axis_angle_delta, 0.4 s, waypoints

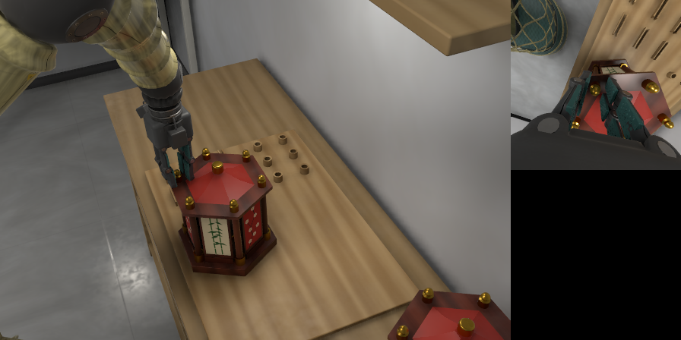R 628 -126 217, 0 0 -100, 100 -6 0, 28. Base. Camera 274 -974 974, 41 64 -65, 81 -58 -5

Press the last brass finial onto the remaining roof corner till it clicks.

position: -0.1 0.0 2.7; rotation: -0.78 -0.60 -0.17 0.1; gripper: 2.8
base: 0.0 0.0 0.0
